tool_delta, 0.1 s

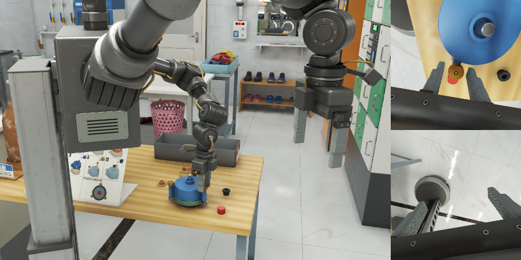R 223 259 649, 0 100 0, 26 0 -96, 110. L 37 668 1278, 0 100 0, 50 0 86, 40. Base. Camera 765, 0 33 94, 100 -1 0

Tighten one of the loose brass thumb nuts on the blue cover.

R500500500 L500500500500500514460 B500500500
